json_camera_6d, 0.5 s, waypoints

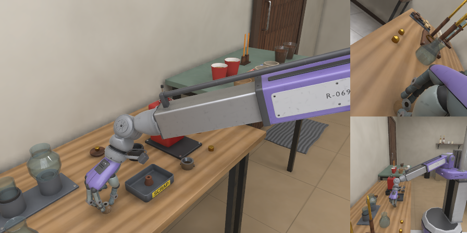R -199 249 825, 3 89 46, -76 31 -57, 17, tips 15 30 122, 24 61 122, 7 63 123, -8 31 78, -18 32 70. Base. Camera 620, -3 -89 -46
{"arm": {"position": [-0.199, 0.249, 0.825], "rotation": [0.648, 0.332, -0.685, -0.761, 0.312, -0.568], "gripper": 0.017, "thumb": [0.015, 0.030, 0.122], "index": [0.024, 0.061, 0.122], "middle": [0.007, 0.063, 0.123], "ring": [-0.008, 0.031, 0.078], "little": [-0.018, 0.032, 0.070]}, "base": [0.000, 0.000, 0.000]}

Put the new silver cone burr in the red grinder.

{"arm": {"position": [-0.199, 0.249, 0.825], "rotation": [0.648, 0.332, -0.685, -0.761, 0.312, -0.568], "gripper": 0.000, "thumb": [0.016, 0.037, 0.120], "index": [0.023, 0.060, 0.122], "middle": [0.007, 0.057, 0.121], "ring": [-0.008, 0.030, 0.075], "little": [-0.017, 0.031, 0.066]}, "base": [0.001, 0.000, 0.000]}
